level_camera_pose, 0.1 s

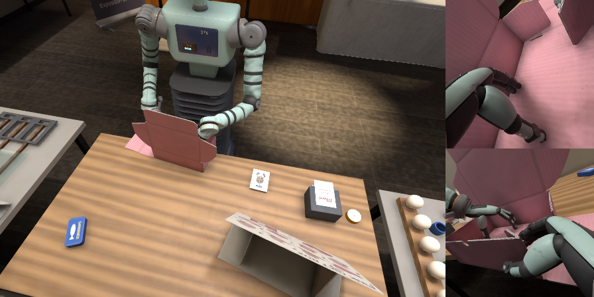R -213 864 799, 91 34 -23, -25 0 -97, 33, tips 13 19 104, 18 65 105, 3 64 105. L -126 895 662, -1 100 -1, 89 2 45, 74, tips 13 4 104, 18 -82 105, 3 -83 105. Base. Camera 1689, 3 78 62, 100 -4 0
R447716450591534477475500403033t500500500i500500500m500500500 L469724416499600499589502545074t500500500i500500500m500500500 B500500500

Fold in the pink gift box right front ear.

R447716450591533474473500404025t500504499i500496499m500497499 L469725416500600500589500545072t501498501m501500501
